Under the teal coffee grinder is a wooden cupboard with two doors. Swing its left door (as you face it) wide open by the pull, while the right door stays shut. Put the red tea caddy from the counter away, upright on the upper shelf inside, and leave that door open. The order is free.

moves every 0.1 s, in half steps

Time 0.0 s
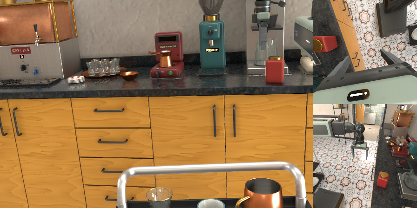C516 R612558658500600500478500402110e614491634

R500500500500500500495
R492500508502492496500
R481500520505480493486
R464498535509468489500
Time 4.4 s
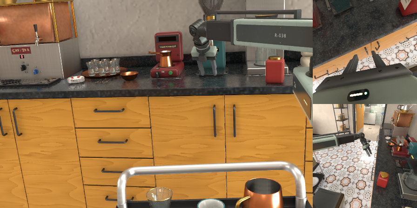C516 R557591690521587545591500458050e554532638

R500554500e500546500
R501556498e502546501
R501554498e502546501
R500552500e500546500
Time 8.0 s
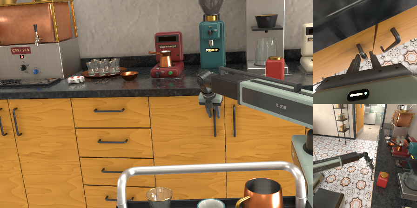C516 R564649704521586546591500458034e560591651

R499498497500500500466
hold
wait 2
R499498497
R491498475499502502500
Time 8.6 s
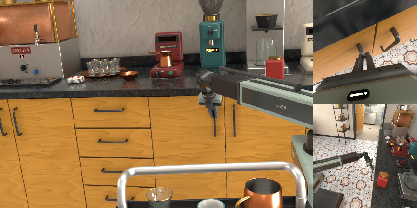C516 R564649703522586546591500458012e560591650

R479498448499506502500
R465498423500508500500
R455498412500508500500
R444500405500508500500
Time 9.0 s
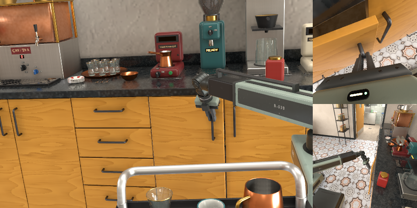C516 R559649692524586544588500453012e554591638

R438500409500508500500
R432500413500508500500
R427500420499508502500
R421500424499508502500
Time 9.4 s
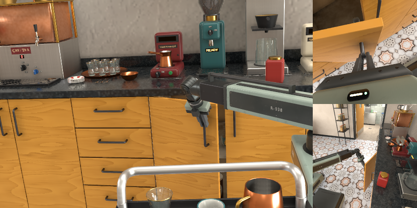C516 R545649671528586543584500446012e541591623

R417500428499510502500
R414500436499508502500
R408500440499508502500
R403500446499508502500
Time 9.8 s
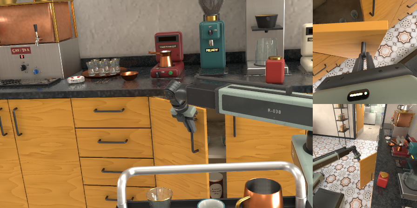C516 R528649657531586541580500440012e525591612

R400500454499508502500
R398500459499506502500
R393500466499506502500
R395500476499506502500
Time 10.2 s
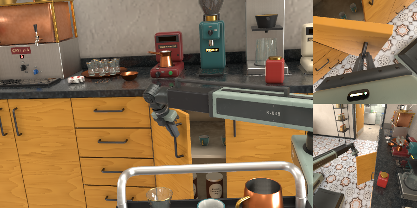C516 R507649647533586538575500434012e504591607

R393500481499506502500
R390500488500504500500
R389500495500504500500
R393500503500506500500
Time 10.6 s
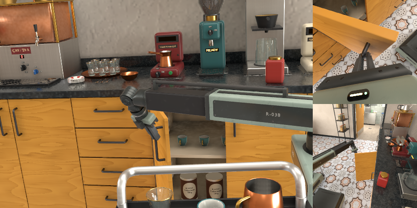C516 R485649643535586536572500430012e482591606

R394502510499506502500
R395502517498504499500
R397502522498504499500
R412502524
